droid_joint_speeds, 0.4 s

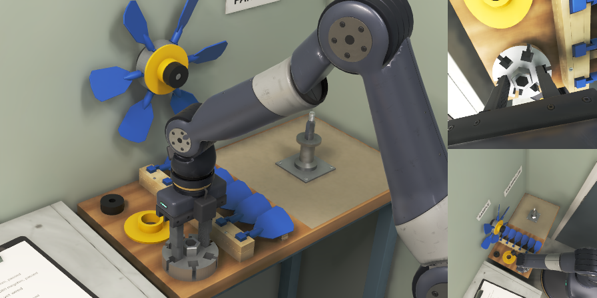R joints -8 36 92 0 52 18, 493 63 39, 0 -1 -100, -17 -99 1, 46. Torso joints 507. Base. Camera -160 814 831, 53 -67 -52, -76 -64 5

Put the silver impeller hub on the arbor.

[0.00, 0.00, 0.00, 0.00, 0.00, 0.00, 1.00, 0.000, 0.000, 0.000, 0.000]
